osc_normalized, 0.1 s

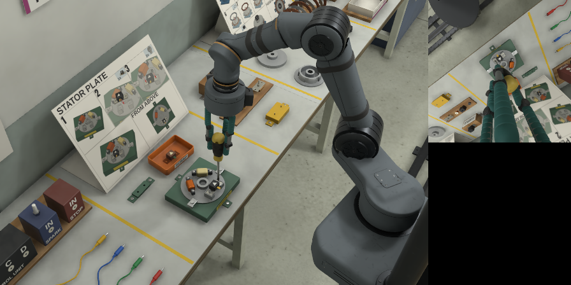R 508 85 211, -1 9 -100, -29 95 9, 38. Base. Camera -126 826 1274, 45 -51 -73, -74 -67 1

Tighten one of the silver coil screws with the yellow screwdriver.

[0.003, 0.000, 0.001, -0.005, -0.005, 0.322, 0.65, 0.000, 0.000, 0.000]
